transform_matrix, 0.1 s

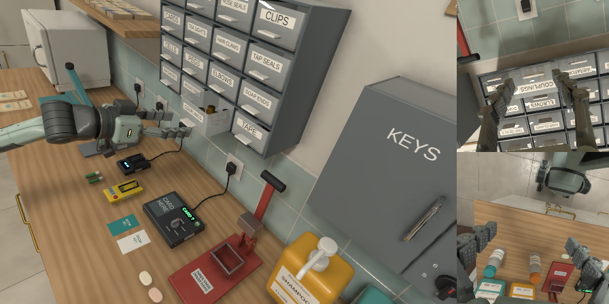R 356 -215 1114, 0 0 -100, 0 100 0, 116. L 718 237 1253, 97 0 -26, 0 100 0, 70. Camera 412 -226 1583, 61 54 -58, 74 -65 17
right matrix: -1.000 0.001 0.003 0.356 0.001 1.000 0.003 -0.215 -0.003 0.003 -1.000 1.114; gripper: 0.116
left matrix: -0.256 0.000 0.967 0.718 0.001 1.000 0.000 0.237 -0.967 0.001 -0.256 1.253; gripper: 0.070

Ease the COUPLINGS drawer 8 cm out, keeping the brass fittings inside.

right matrix: -1.000 0.001 0.004 0.356 0.001 1.000 0.003 -0.215 -0.004 0.003 -1.000 1.114
left matrix: -0.256 0.000 0.967 0.693 0.001 1.000 0.000 0.238 -0.967 0.001 -0.256 1.258; gripper: 0.110
